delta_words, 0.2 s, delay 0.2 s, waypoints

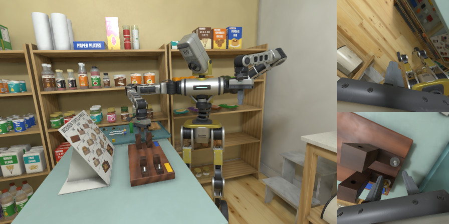R -173 366 1032, 0 100 0, -76 0 65, 47. L 373 152 911, 0 100 0, -77 0 63, 0. Base. Camera 439, -1 20 98, 100 4 0

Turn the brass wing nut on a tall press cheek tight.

R left 5 away 28 tipleft 1 close 1 L left 1 away 1 tipaway 0 B500500500
